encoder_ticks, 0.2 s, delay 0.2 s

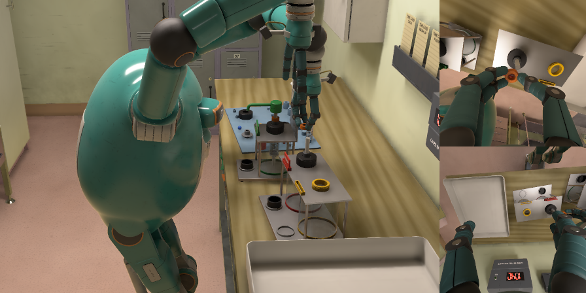R joints 4 139 33 86 139 -108 -67, 342 -352 449, 0 0 -100, 0 100 0, 126, tips 0 -75 146, 12 74 147, -12 74 147. L joints 129 18 -84 69 -61 89 6, 413 -135 263, -1 0 -100, 33 -94 0, 15, tips 0 16 145, 12 -16 147, -12 -15 147. Torso joints 470. Base. Camera 128 -1537 868, 3 90 -43, 100 -4 0
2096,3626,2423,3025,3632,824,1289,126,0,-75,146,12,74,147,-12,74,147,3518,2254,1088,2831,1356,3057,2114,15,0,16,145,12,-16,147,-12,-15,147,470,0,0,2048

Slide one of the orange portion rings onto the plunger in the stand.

2096,3626,2423,3025,3632,824,1289,126,0,-75,146,12,74,147,-12,74,147,3509,2223,1081,2792,1344,3049,2098,1,0,12,144,12,-13,146,-12,-10,146,470,0,0,2048
